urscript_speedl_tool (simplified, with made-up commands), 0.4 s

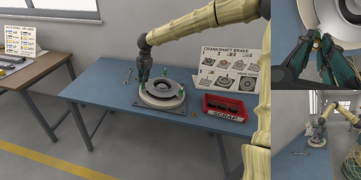R 49 461 683, -1 100 0, 74 1 -67, 15. Base. Camera 608, 0 62 78, 100 0 0

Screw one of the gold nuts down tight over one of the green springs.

speedl(in_tool([0.000, 0.000, -0.002, -0.02, 0.01, 2.05]), a=5)
rq_move(255)
set_base([0.000, 0.000, 0.000])
